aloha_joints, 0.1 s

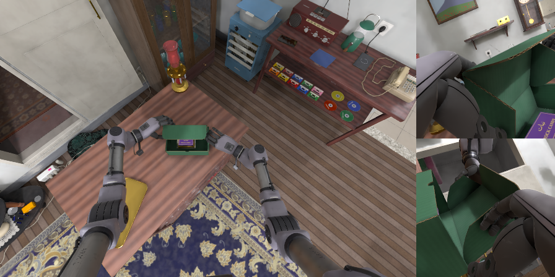R joints 7 1 69 100 -52 -139, 531 -58 117, 74 41 -53, 6 75 66, 50, tips 15 14 124, 23 79 125, 5 79 125, -14 79 122, -35 80 109. L joints 24 12 58 87 -64 -75, 581 162 149, 17 -61 -77, -60 56 -57, 65, tips 16 -7 125, 24 -88 125, 5 -87 126, -14 -87 122, -37 -87 110. Torso joints 688. Base. Camera 216 -5 925, 36 -3 -93, -9 -100 0
[0.423, 0.207, 1.008, 1.516, -1.120, -1.302, 0.68, 0.016, -0.007, 0.125, 0.024, -0.088, 0.125, 0.005, -0.087, 0.126, -0.014, -0.087, 0.122, -0.037, -0.087, 0.110, 0.121, 0.023, 1.210, 1.749, -0.915, -2.420, 0.52, 0.015, 0.014, 0.124, 0.023, 0.079, 0.125, 0.005, 0.079, 0.125, -0.014, 0.079, 0.122, -0.035, 0.080, 0.109, 0.688, 0.000, 0.000, 0.000]

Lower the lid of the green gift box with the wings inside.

[0.408, 0.205, 0.972, 1.541, -1.135, -1.476, 0.67, 0.015, -0.007, 0.125, 0.024, -0.086, 0.125, 0.005, -0.087, 0.126, -0.014, -0.087, 0.122, -0.036, -0.087, 0.110, 0.126, 0.023, 1.147, 1.760, -0.919, -2.448, 0.52, 0.015, 0.014, 0.124, 0.023, 0.080, 0.125, 0.005, 0.080, 0.125, -0.014, 0.079, 0.122, -0.035, 0.080, 0.109, 0.688, 0.000, 0.000, 0.000]
